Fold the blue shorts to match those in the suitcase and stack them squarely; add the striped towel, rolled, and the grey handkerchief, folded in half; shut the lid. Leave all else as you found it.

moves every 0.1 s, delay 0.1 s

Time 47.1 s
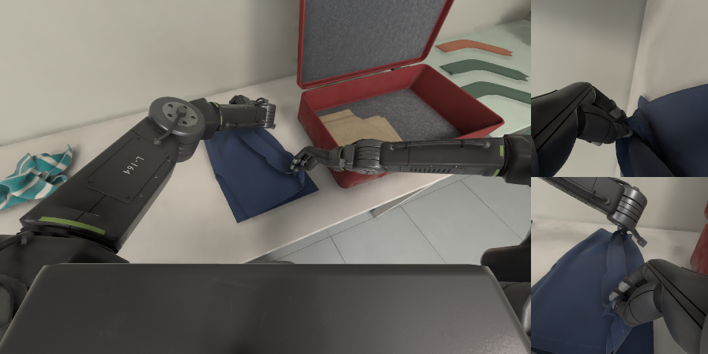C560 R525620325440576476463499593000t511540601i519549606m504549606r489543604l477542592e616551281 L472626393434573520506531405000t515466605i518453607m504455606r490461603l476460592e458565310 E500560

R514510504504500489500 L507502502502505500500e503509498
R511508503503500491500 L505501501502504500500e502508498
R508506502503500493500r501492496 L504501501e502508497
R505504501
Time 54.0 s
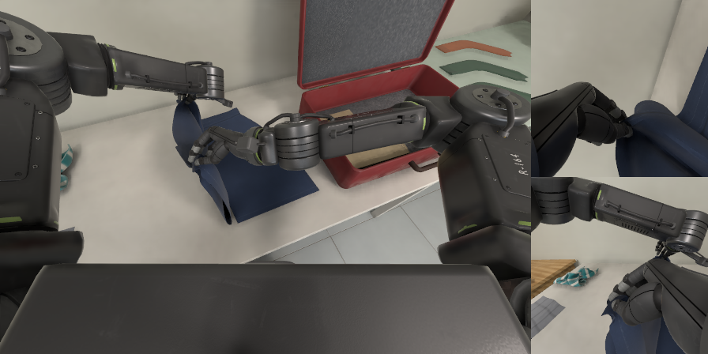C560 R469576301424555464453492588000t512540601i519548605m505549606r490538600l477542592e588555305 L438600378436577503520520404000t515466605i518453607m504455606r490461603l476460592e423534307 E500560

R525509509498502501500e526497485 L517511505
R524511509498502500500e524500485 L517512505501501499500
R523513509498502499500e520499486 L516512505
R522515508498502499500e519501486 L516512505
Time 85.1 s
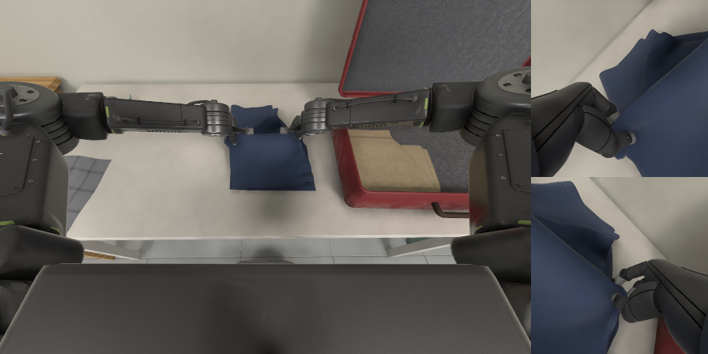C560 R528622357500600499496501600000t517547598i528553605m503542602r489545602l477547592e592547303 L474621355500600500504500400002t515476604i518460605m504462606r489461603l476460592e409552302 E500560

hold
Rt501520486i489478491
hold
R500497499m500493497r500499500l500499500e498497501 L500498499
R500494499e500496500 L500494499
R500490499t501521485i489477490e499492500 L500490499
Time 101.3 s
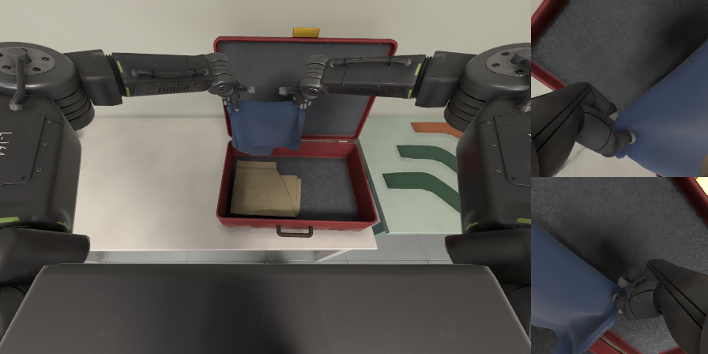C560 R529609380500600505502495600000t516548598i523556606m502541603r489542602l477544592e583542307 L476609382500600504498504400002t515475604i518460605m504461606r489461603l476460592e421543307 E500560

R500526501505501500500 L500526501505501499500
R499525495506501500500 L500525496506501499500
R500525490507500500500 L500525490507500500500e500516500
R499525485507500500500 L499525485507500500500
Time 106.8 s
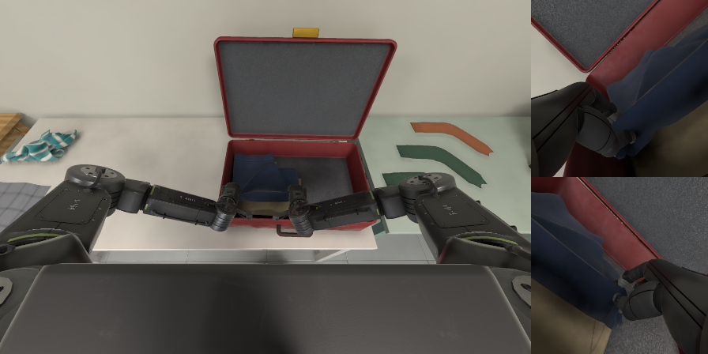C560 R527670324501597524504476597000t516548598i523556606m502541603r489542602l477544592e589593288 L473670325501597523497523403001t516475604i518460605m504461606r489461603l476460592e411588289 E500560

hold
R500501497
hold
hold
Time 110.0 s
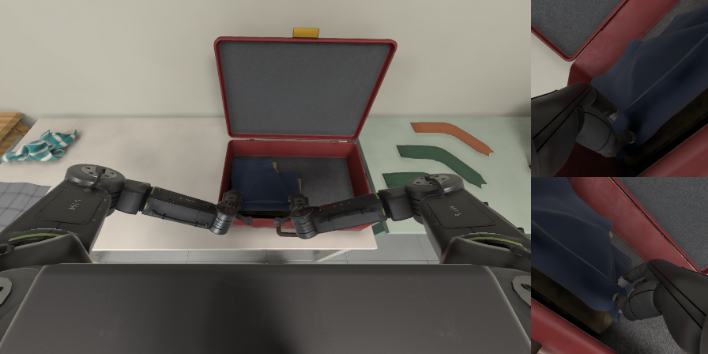C560 R527671313500600506506494600000t516548598i523556606m502541603r489542602l477544592e592591288 L474673317501600509494509401001t516475604i518460605m504461606r489461603l476460592e411588290 E500560

R502503498495500500500 L502502499496500501500
R502505499495500500500 L501502499496500501500
R501506500496500500500 L501502499496500500500
R501507500496500500500 L501503499496500500500
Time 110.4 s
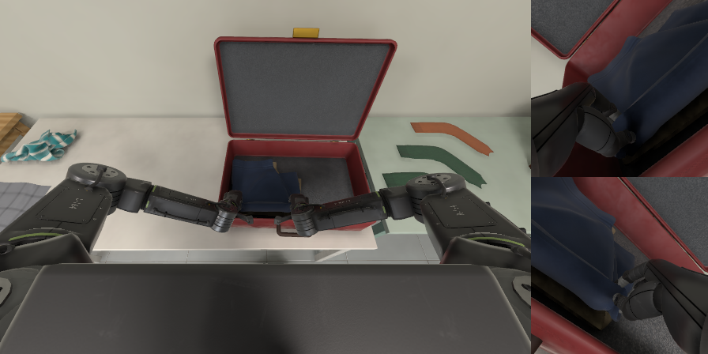C560 R528672313500600501506499600000t516548598i523556606m502541603r489542602l477544592e592591288 L475674317500600504493504400001t516475604i518460605m504461606r489461603l476460592e411588290 E500560

R501507500496500501500 L501503499496500500500
hold
L500501499498500500500
R500500499499500500500
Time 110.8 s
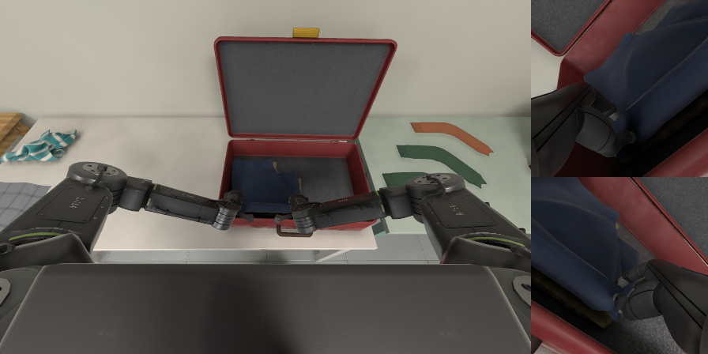C560 R528674313500600497506503600000t516548598i523556606m502541603r489542602l477544592e592591288 L475675317500600501493501400001t516475604i518460605m504461606r489461603l476460592e412587291 E500560

hold
hold
L500499499
Rm502493497 Lt502464481i496522487
Rt501510493i494480492m501500499r500505500l499505501 Lt501472488i498513493m500504496r499495500l499496500
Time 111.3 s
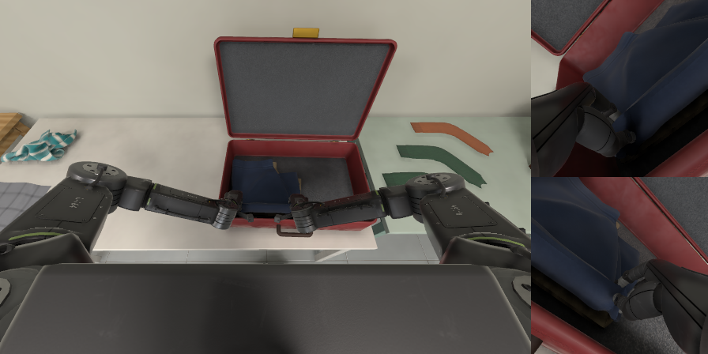C560 R528674313500600497506503600000t516548598i523556606m503541603r489542602l477544592e592591288 L475675317500600500493500400001t516475604i518460605m504461606r489461603l476460592e412587291 E500560

Rt498487503i495494497m500511501r500510500l499510501 Lt498492498i500494500m500488500r499486501l498486501
Rt497471506i495505499m500516502r500519500l499516500 Lt497508501i500482501m500481500r499481500l500476500
Rt497467506i496506499m500516502r500514500l501515499 L500500499t497511501i500480500m501481500r500483500l500482500
Rt498473503i498508500m501516501r500509500 Lt497513501i499482499m501485499r501490499l502490499
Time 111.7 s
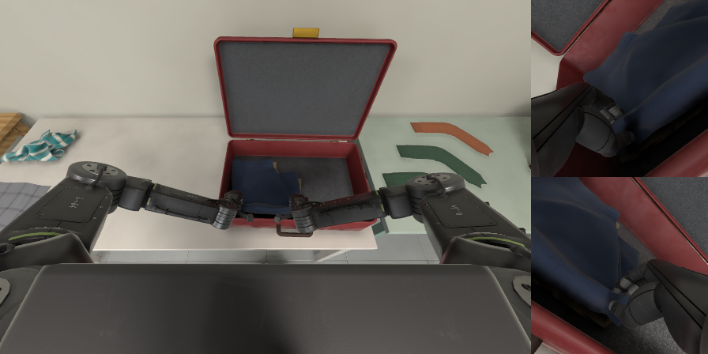C560 R528674313500600496506504600013t514530603i518558605m503553605r489557603l476557593e592591288 L475675317500600500493500400017t514477604i518448606m503447606r488446603l475442593e412587291 E500560

Rt499490501i499504500m500508501r500504500l501505499 Lt498508500i500492499m500493499r501494499l502496499
Rt500499500i500501500m500503500 Lt499503500i500499500m500498500
Rt500503500i500499500 Lt500498500
Lm500501500
hold
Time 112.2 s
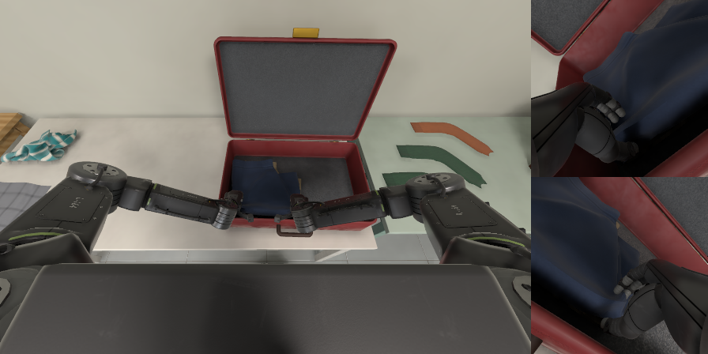C560 R528674313500600496506504600035t513515604i517563605m503563605r489563602l477565591e592591288 L475675317500600500493500400036t512486605i518437605m503437605r489437602l477436592e412587291 E500560

hold
Lt500499500
R500500499
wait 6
R500494499 L500494499
R500489499e502493504 L500488498
R500481499 L500481498
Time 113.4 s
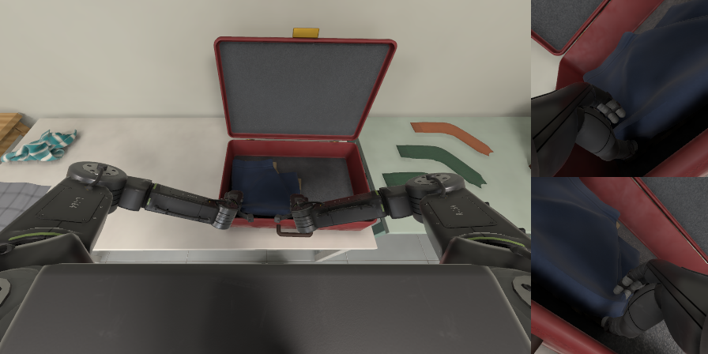C560 R528674313500600496506504600034t513516604i517563605m503563605r489563602l477565591e592591288 L475675317500600500493500400034t512484605i518437605m503437605r489437602l477436592e412587291 E500560

R500476500 L500476498e494486505
R500472500 L500472499
R501471500 L500470500
R502471500501498500500 L499470500500501501500
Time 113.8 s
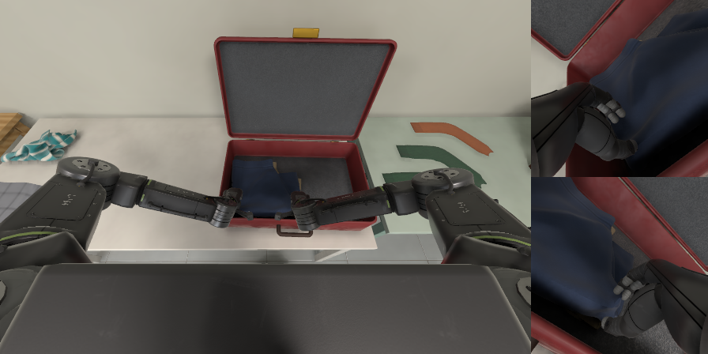C560 R528667313500600497506503600034t513516604i517563605m503563605r489563602l477565591e594588289 L475668316500600500493500400034t512484605i518437605m503437605r489437602l477436592e409583292 E500560

R503471500e510484503 L497470500
R504471501502497500500e510483503 L495470500
R505472502502497499500 L494470501500501500500
R506472502502496499500 L493470501500502500500e487479500
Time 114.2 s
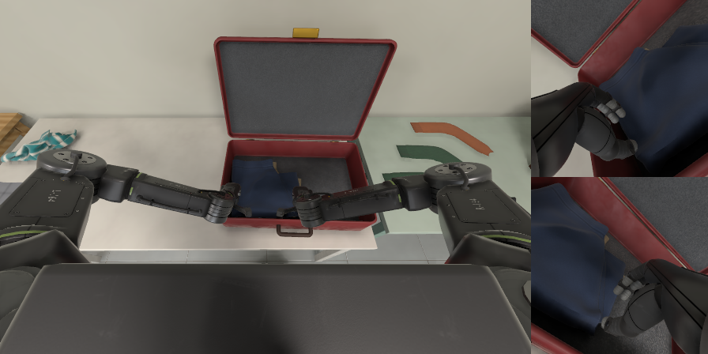C560 R529658313500600498504502600034t513516604i517563605m503563605r489563602l477565591e597583290 L474659317499600500493500400034t512484605i518437605m503437605r489437602l477436592e406578292 E500560

R507472502502496500500 L492471502e487478500
R508472502501496500500 L491471501500502500500
R508472503501496500500 L492472501500502500500
R508472503500496500500 L491472501
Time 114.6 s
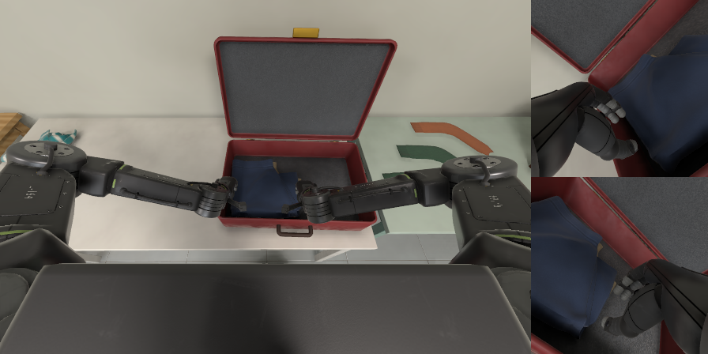C560 R531649314500600500500500600034t513516604i517563605m503563605r489563602l477565591e602577289 L472649317500600500491500400034t512484605i518437605m503437605r489437602l477436592e402572292 E500560

R509473503500496500500 L491472502500502500500
R510473503500496500500 L490472502
R511473503500496500500e514478494 L490472501500502500500e487479493
R512473504500496500500 L490472501e488479493
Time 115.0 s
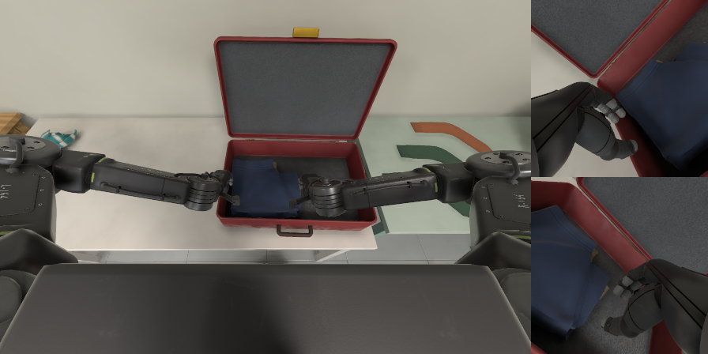C560 R534640316500600500495500600034t513516604i517563605m503563605r489563602l477565591e607571288 L469640318500600500489500401034t512484605i518437605m503437605r489437602l477436592e397566290 E500560

R512473504500496500500 L489473501500502500500
R513473504500496500500 L489473501
R513473504500496500500 L488473501500502500500
R514473504500496500500 L488474501
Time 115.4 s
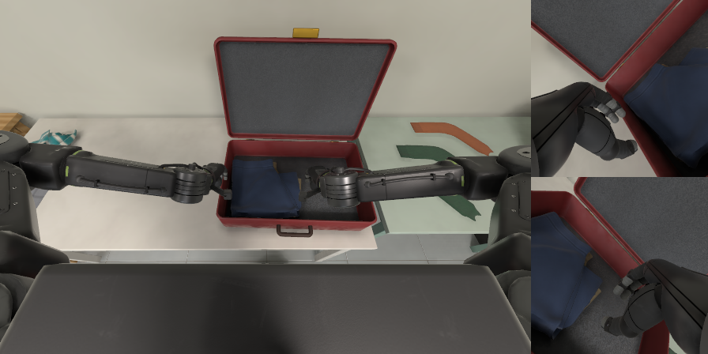C560 R538632317500600500491500600034t513516604i517563605m503563605r489563602l477565591e612564285 L465632319500600500487500401034t512484605i518437605m503437605r489437602l477436592e392559287 E500560

R515473505500496500500 L487474502500502500500
R516474505500496500500 L487474502
R516475505500497500500 L487474501
R516476504500497500500 L487476501500501500500
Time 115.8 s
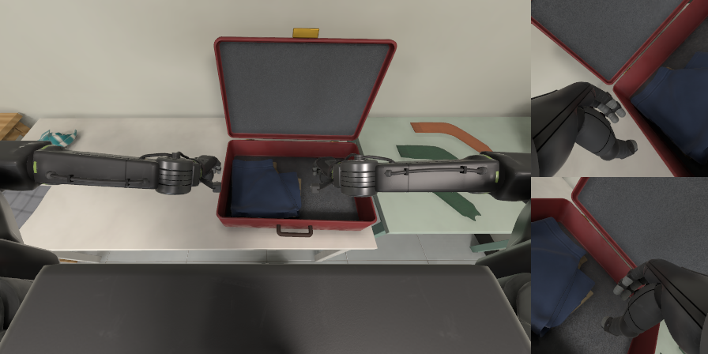C560 R542624319500600500486500599034t513516604i517563605m503563605r489563602l477565591e617558280 L461623320500600500485500401034t512484605i518437605m503437605r489437602l477436592e387554282 E500560

R514478504501497500500 L488479501e489485486
R512482503501497500500 L490483501500501500500
R509487503 L492488500
R506492502 L495493500500501500500
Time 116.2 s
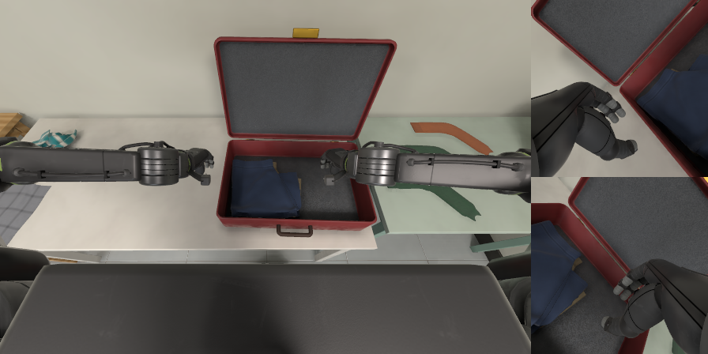C560 R547617321500600500483500599034t513516604i517563605m503563605r489563602l477565591e621554274 L458616320500600500484500401034t512484605i518437605m503437605r489437602l477436592e384550277 E500560

hold
hold
hold
L500499499
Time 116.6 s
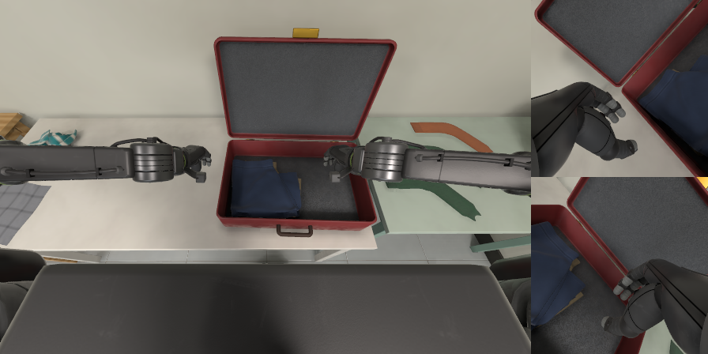C560 R548615321500600500482500598034t513516604i517563605m503563605r489563602l477565591e622553272 L456615321500600500483500401034t512484605i518437605m503437605r489437602l477436592e383549275 E500560

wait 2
B500502500
B501506500
B502511501
B502516501
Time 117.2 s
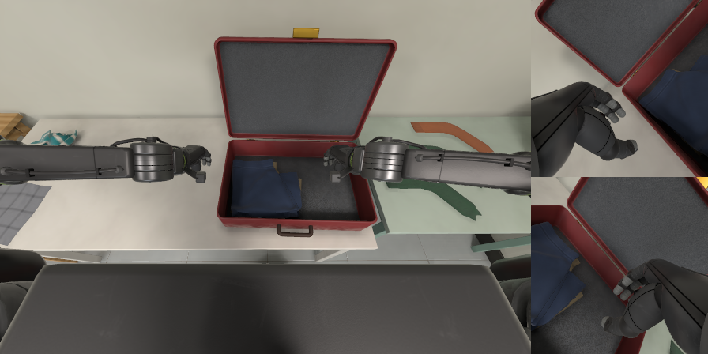C560 R548615322500600500482500598034t513516604i517563605m503563605r489563602l477565591e621553272 L456615321500600500483500401034t512484605i518437605m503437605r489437602l477436592e382549275 E500560

L497500499500500500500 B503521501
B504525502
B504529502
L499500499 B504533502
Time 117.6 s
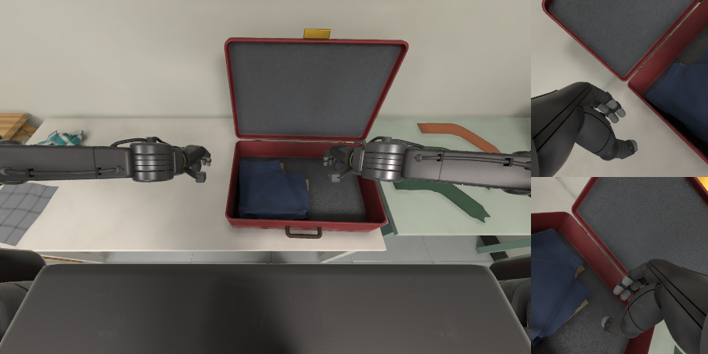C560 R548615322500600500482500598034t513516604i517563605m503563605r489563602l477565591e622553272 L456615321500600500483500401034t512484605i518437605m503437605r489437602l477436592e382549275 E500560

B505537502
B506541503
B506544503
R498499499 B506548503
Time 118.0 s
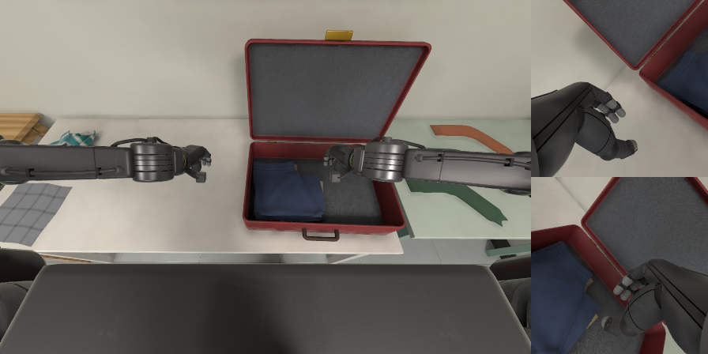C560 R548615322500600500482500598034t513516604i517563605m503563605r489563602l477565591e621553272 L456615321499600500483500401034t512484605i518437605m503437605r489437602l477436592e382549276 E500560

B507551503
B508554504
B508557504
B508560504
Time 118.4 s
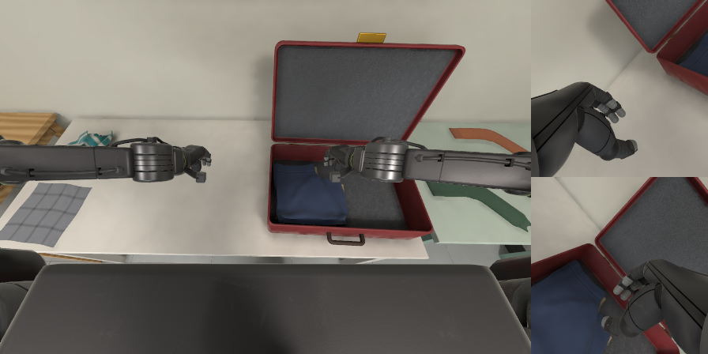C560 R548615321500600500482500598034t513516604i517563605m503563605r489563602l477565591e622553272 L456615321500600500483500401034t512484605i518437605m503437605r489437602l477436592e382549276 E500560

B509562504
B509564504
B509566504
B509567504
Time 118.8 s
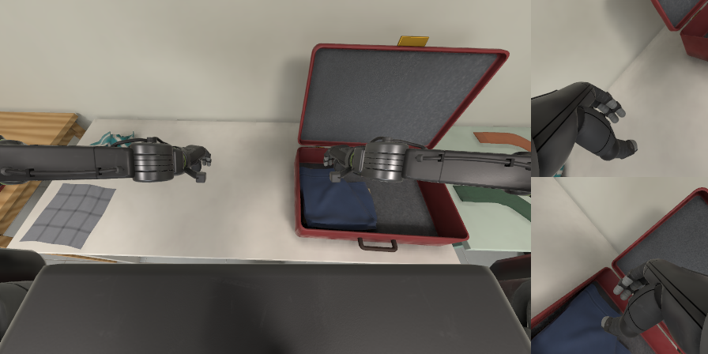C560 R548615321500600500482500598034t513516604i517563605m503563605r489563602l477565591e622553272 L456615321500600500483500401034t512484605i518437605m503437605r489437602l477436592e383549275 E500560

B509568504
B509569504
B510570505
B510570505
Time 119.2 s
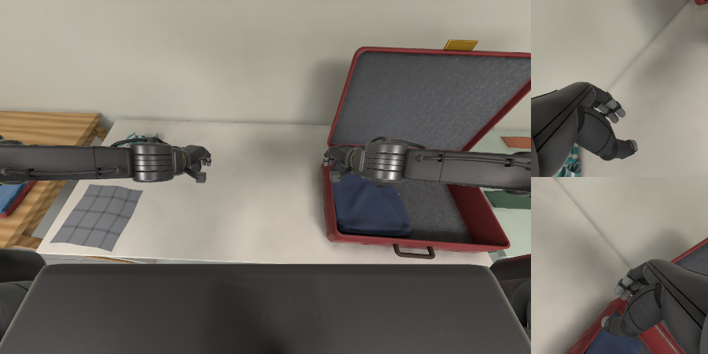C560 R548615321500600500482500598034t513516604i517563605m503563605r489563602l477565591e622553272 L456615321500600500483500401034t512484605i518437605m503437605r489437602l477436592e383549275 E500560

B510570505
B509570504
B509569504
B509568504
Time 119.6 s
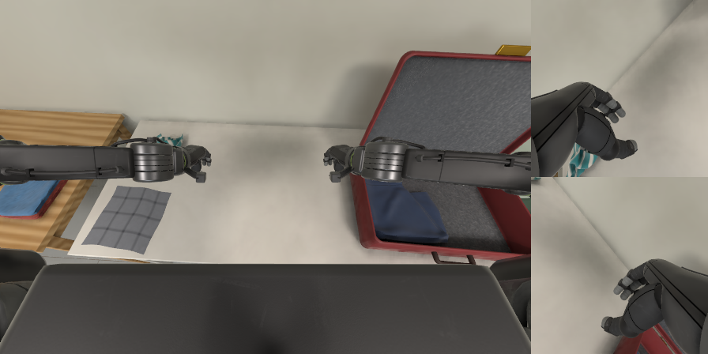C560 R549615321500600500482500598034t513516604i517563605m503563605r489563602l477565591e622553272 L456615320500600500483500401034t512484605i518437605m503437605r489437602l477436592e383549275 E500560

B509566504
B509565504
B509563504
B509561504
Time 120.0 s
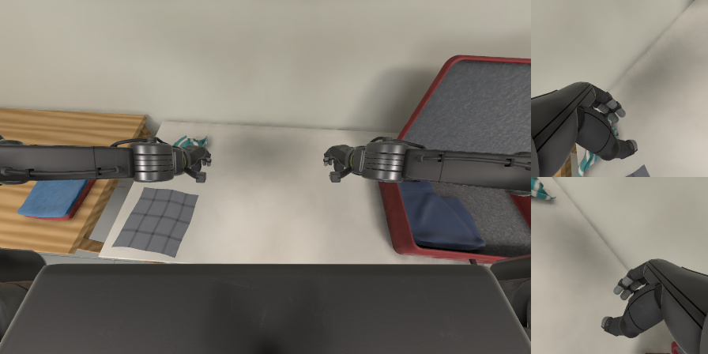C560 R549615321500600500482500598034t513516604i517563605m503563605r489563602l477565591e623553272 L456615321500600500483500401034t512484605i518437605m503437605r489437602l477436592e383549275 E500560

B508559504
B507556504
B507553504
B507550503
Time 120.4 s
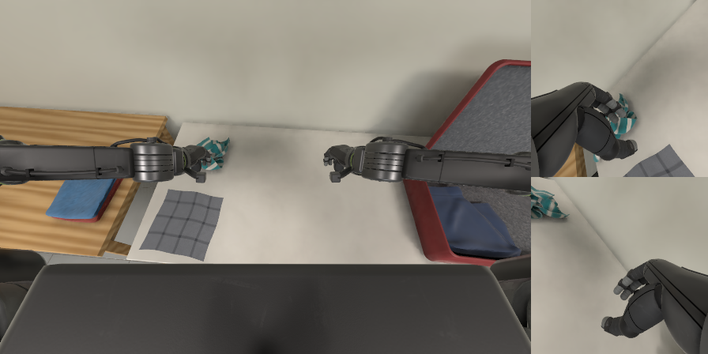C560 R549615321500600500482500598034t513516604i517563605m503563605r489563602l477565591e623553272 L456615320500600500483500401034t512484605i518437605m503437605r489437602l477436592e383548275 E500560

B507547503
B506543503
B505539502
B505535502
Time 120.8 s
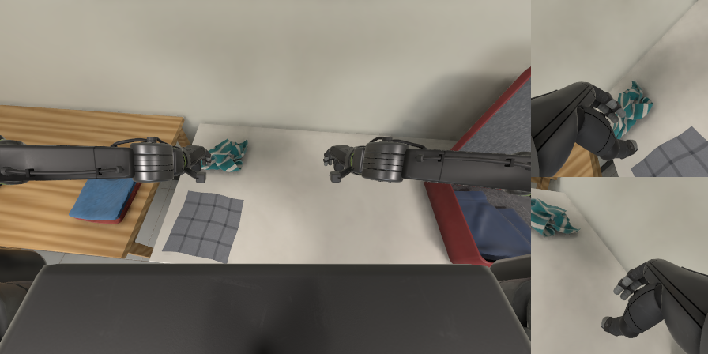C560 R549615321500600500482500598034t513516604i517563605m503563605r489563602l477565591e623553272 L456615320500600500483500401034t512484605i518437605m503437605r489437602l477436592e383549275 E500560

B505531502
B504527502
B503523502
B502518501
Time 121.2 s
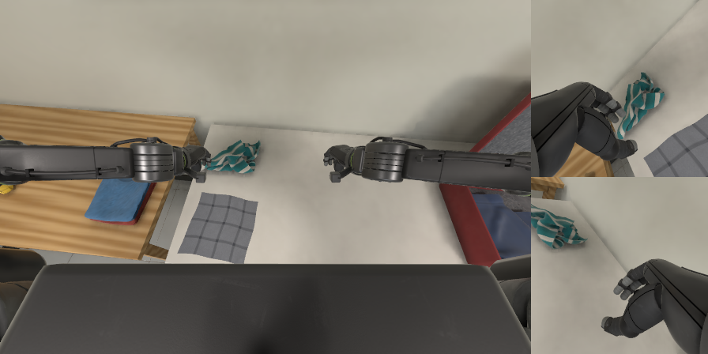C560 R549615321500600500482500598034t513516604i517563605m503563605r489563602l477565591e623553272 L456615320500600500483500401034t512484605i518437605m503437605r489437602l477436592e383549275 E500560

B502514500
B501509500
B501504501
hold
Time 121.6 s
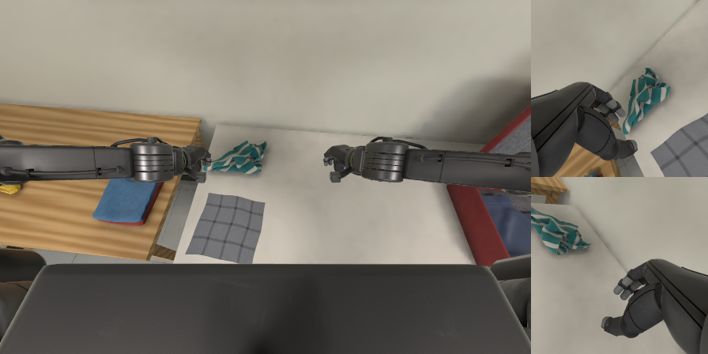C560 R549615321500600500482500598034t513516604i517563605m503563605r489563602l477565591e623553272 L457615320500600500483500401034t512484605i518437605m503437605r489437602l477436592e383549275 E500560

hold
hold
hold
hold
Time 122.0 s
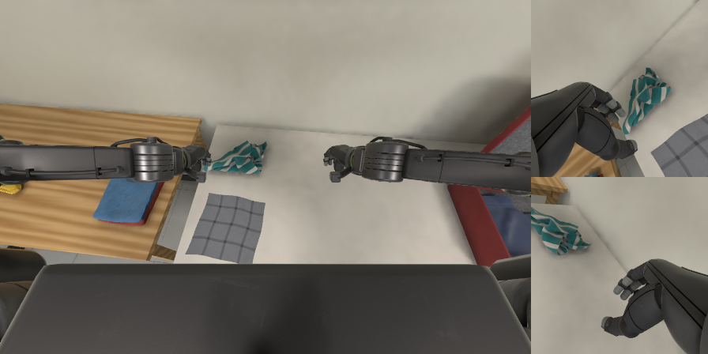C560 R548615321500600500482500598034t513516604i517563605m503563605r489563602l477565591e622553272 L456615320500600500483500401034t512484605i518437605m503437605r489437602l477436592e382549275 E500560

hold
R500502499 L500502499
R500507499e500508501 L500507499e500508501
R500514499e500514501 L500514499e500514501
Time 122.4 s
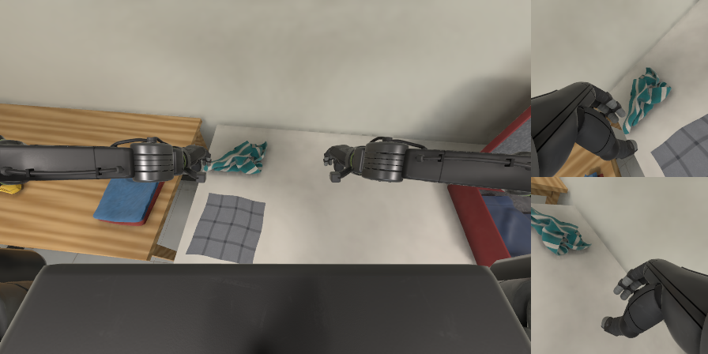C560 R549615321500600500482500598034t513516604i517563605m503563605r489563602l477565591e622553272 L456615321500600500483500401034t512484605i518437605m503437605r489437602l477436592e383549275 E500560

R500520499e500521500 L500520499e500522501
R500525499e499524501 L500525499e501525501
R500530499e499527501 L500530499e501528502
R500529499e499527501 L500529499e501527502
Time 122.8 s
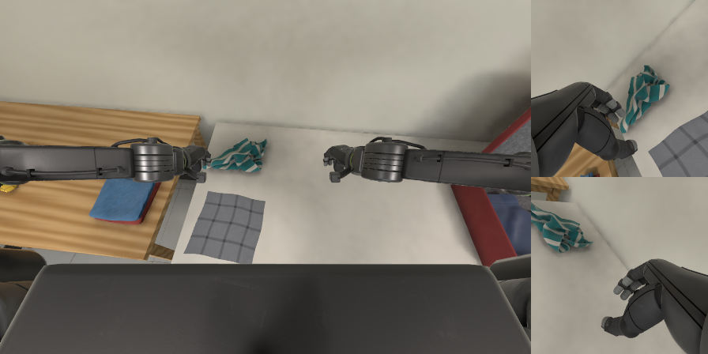C560 R549615321500600500482500598034t513516604i517563605m503563605r489563602l477565591e622553272 L456615321500600500483500401034t512484605i518437605m503437605r489437602l477436592e383549276 E500560

R500526499e500526501 L500526499e501525501
R500526499e500527501 L500526499e500526501
R500527499e500528500 L500527499e500528501
R500525499e500526500 L500525499e500526501
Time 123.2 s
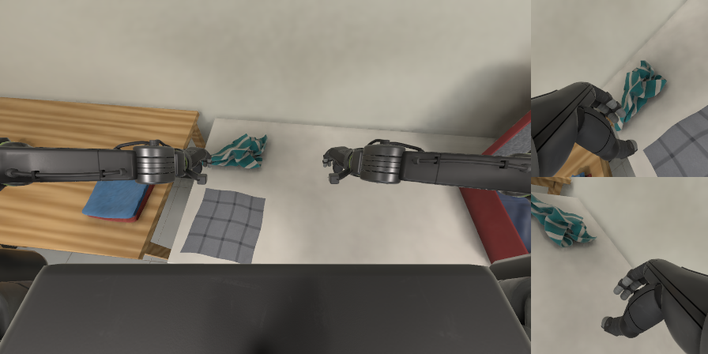C560 R548616321500600500482500598034t513516604i517563605m503563605r489563602l477565591e622554272 L456617321500600500483500401034t512484605i518437605m503437605r489437602l477436592e383549276 E500560

R500524499e500524500 L500524499e500525501
R500522499e500522501 L500522499e500522500
R500524499e500525501 L500524499e500524500
R500526499e500527501 L500526499e500527500
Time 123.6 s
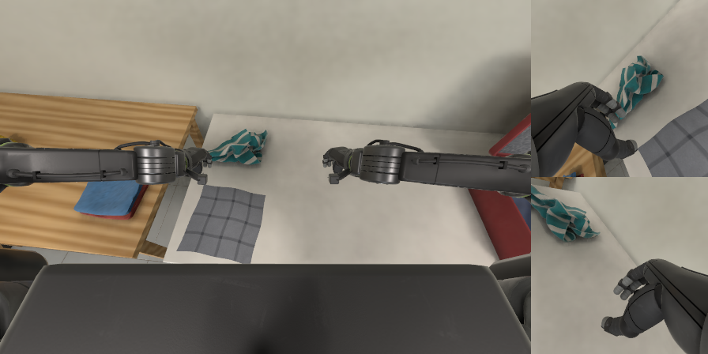C560 R549617321500600500482500598034t513516604i517563605m503563605r489563602l477565591e622554272 L456617321500600500483500401034t512484605i518437605m503437605r489437602l477436592e383550276 E500560

R500528499e500530500 L500528499e500529500
R500528499e500528500 L500527499e500529501
R500526499e500526500 L500526499e500527501
R500523499e500524501 L500523499e500524500
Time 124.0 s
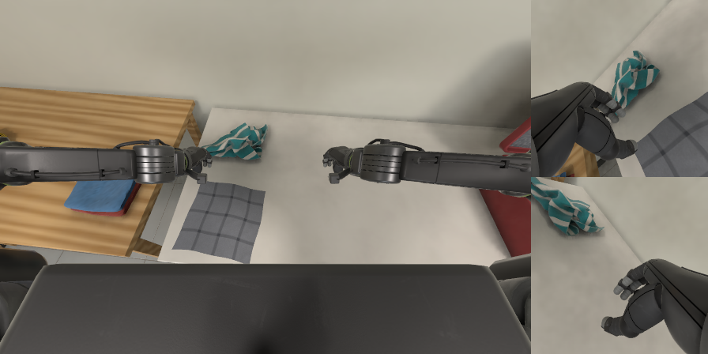C560 R549617321500600500482500598034t513516604i517563605m503563605r489563602l477565591e622554272 L456616321500600500483500401034t512484605i518437605m503437605r489437602l477436592e383550276 E500560

R500525499e500526501 L500526499e500525500
R500528499e500528501 L500528499e500528500
R500529499e500530500 L500530499e500530501
R500528499e500529500 L500527499e500528500
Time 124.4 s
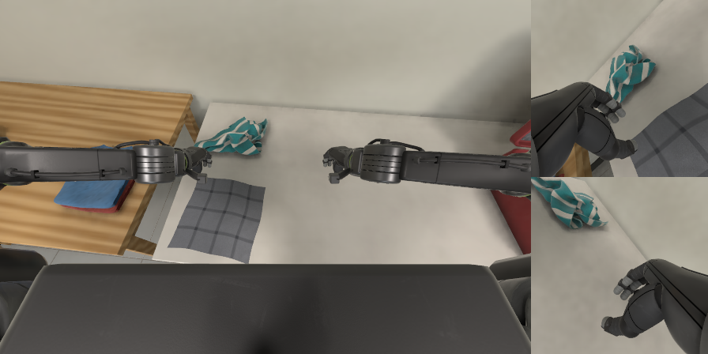C560 R549616322500600500482500598034t513516604i517563605m503563605r489563602l477565591e622554272 L456616321500600500483500401034t512484605i518437605m503437605r489437602l477436592e383549276 E500560

R500525499e500526500 L500525499e500526500
R500522499e500523501 L500522499e500523500
R500524499e500524501 L500524499e500524500
R500524499e500526500 L500524499e500526500
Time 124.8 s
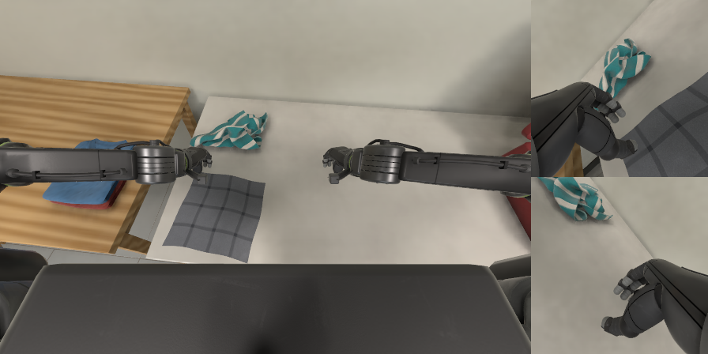C560 R549617322500600500482500598034t513516604i517563605m503563605r489563602l477565591e622554272 L456617321500600500483500401034t512484605i518437605m503437605r489437602l477436592e383550276 E500560

R500522499e500525500 L500522499e500525500
R500517499e500521500 L500517499e500520499
R500511499 L500510499
hold
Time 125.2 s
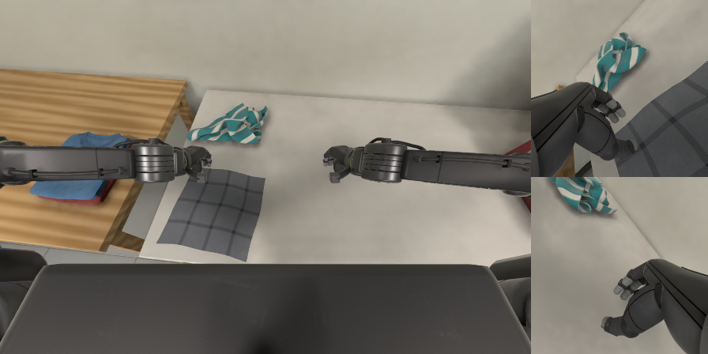C560 R549615321500600500482500598034t513516604i517563605m503563605r489563602l477565591e622553272 L456615321500600500483500401034t512484605i518437605m503437605r489437602l477436592e383549276 E500560

hold
hold
R500500499 L500501499
hold
hold
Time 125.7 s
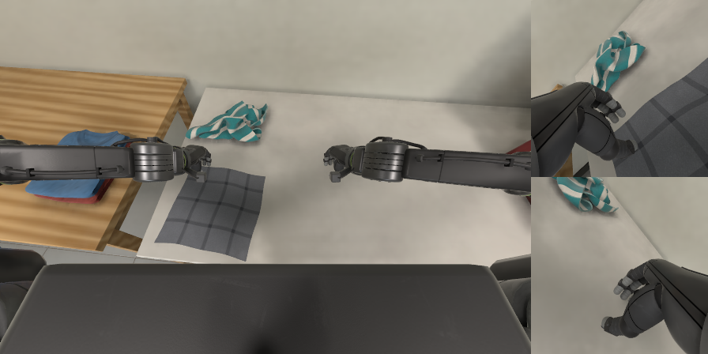C560 R549615321500600500482500598034t513516604i517563605m503563605r489563602l477565591e622553272 L456615321500600500483500401034t512484605i518437605m503437605r489437602l477436592e383548276 E500560

hold
B500500505
B501499519
B502499537
B502498551
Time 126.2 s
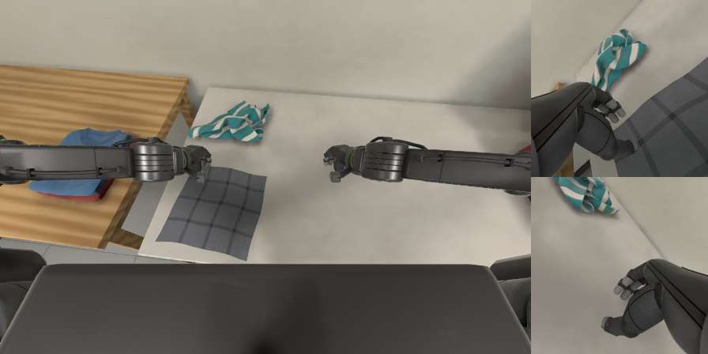C560 R549615322500600500482500598034t513516604i517563605m503563605r489563602l477565591e622553272 L456615321500600500483500401034t512484605i518437605m503437605r489437602l477436592e383549276 E500560

B502498559
B502498560
B502498555
B502498543
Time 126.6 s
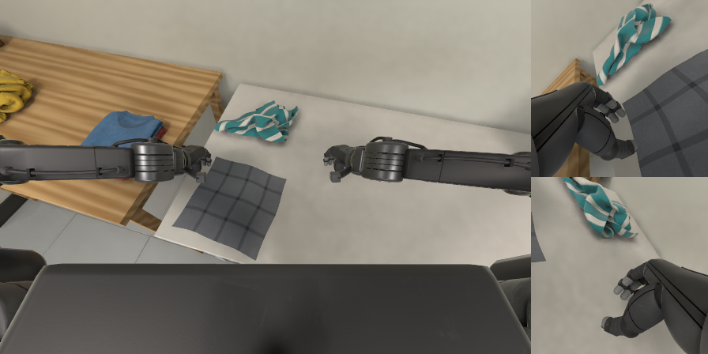C560 R549615321500600500482500598034t513516604i517563605m503563605r489563602l477565591e622553272 L456615321500600500483500401034t512484605i518437605m503437605r489437602l477436592e383549276 E500560

B501499526
hold
hold
hold
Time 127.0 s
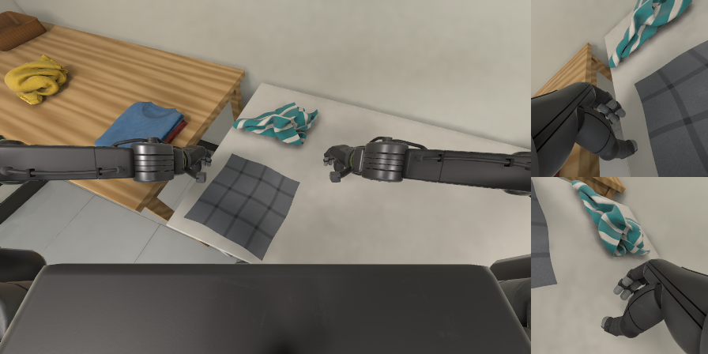C560 R549615321500600500482500598034t513516604i517563605m503563605r489563602l477565591e622553272 L456615321500600500483500401034t512484605i518437605m503437605r489437602l477436592e383549275 E500560

hold
hold
R496493507
R492486515
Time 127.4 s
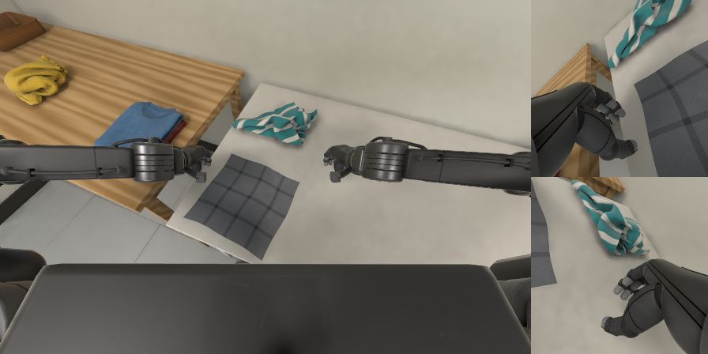C560 R549615322500600500482500598034t513516604i517563605m503563605r489563602l477565591e622553272 L456615321500600500483500401034t512484605i518437605m503437605r489437602l477436592e383549276 E500560

R487478527
R483474536500499500500
R481472543
R480472545
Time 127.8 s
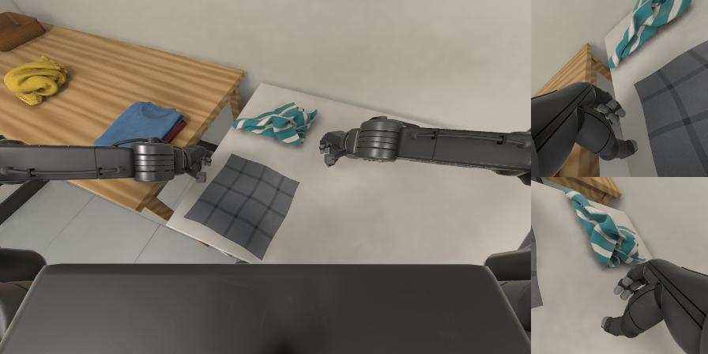C560 R545608331500600500482500598034t513516604i517563605m503563605r489563602l477565591e619551278 L456615321500600500483500401034t512484605i518437605m503437605r489437602l477436592e383549276 E500560

R480474546e476485531
R480477546501499500500
R481481547
R481485547
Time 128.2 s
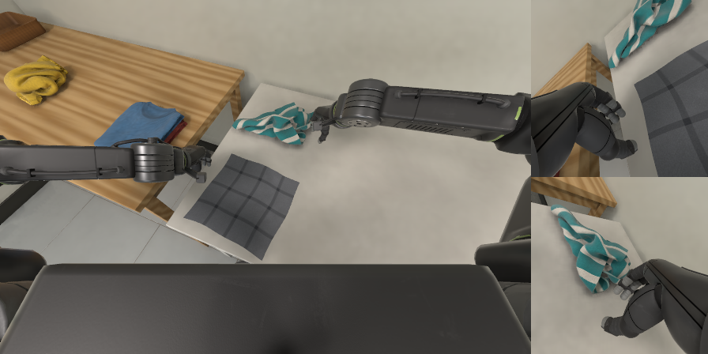C560 R538601345500600500481500598034t513516604i517563605m503563605r489563602l477565591e612547288 L456615321500600500483500401034t512484605i518437605m503437605r489437602l477436592e383549276 E500560

R482490548500499500500
R483494549499499500500
R483498549498499500500e464497527
R483500550497498500500
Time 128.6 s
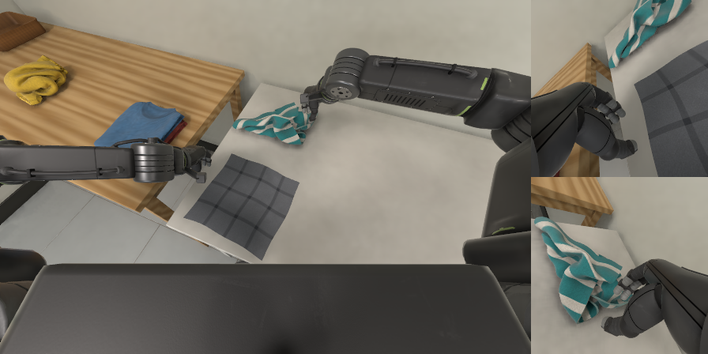C560 R532598361500600498480502598034t513516604i517563605m503563605r489563602l477565591e602545297 L456615320500600500483500401034t512484605i518437605m503437605r489437602l477436592e383549276 E500560

R484502551497498499500
R485504551496498499500
R485508552496498499500
R486510552496498499500
